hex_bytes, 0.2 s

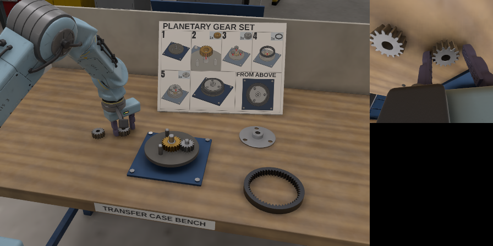R -209 628 890, 0 100 1, 79 0 61, 47. Base. Camera 644, 0 56 83, 100 0 0

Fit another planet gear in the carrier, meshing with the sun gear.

800800809800800800968800800800
